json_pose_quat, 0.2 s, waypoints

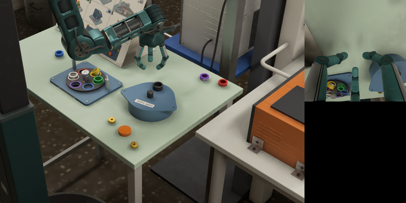R 441 -11 950, -1 1 -100, -55 -84 0, 45, tips 0 -31 152, 27 15 153, -26 15 152. Base. Camera -498 -1254 1979, 48 63 -61, 80 -60 1
{"arm": {"position": [0.441, -0.011, 0.950], "rotation": [0.003, -0.958, 0.287, 0.006], "gripper": 0.045, "thumb": [0.000, -0.031, 0.152], "index": [0.027, 0.015, 0.153], "middle": [-0.026, 0.015, 0.152]}, "base": [0.000, 0.000, 0.000]}

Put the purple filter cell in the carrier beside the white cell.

{"arm": {"position": [0.480, -0.041, 0.949], "rotation": [-0.001, -0.929, 0.370, 0.001], "thumb": [0.000, -0.030, 0.152], "index": [0.026, 0.015, 0.152]}}
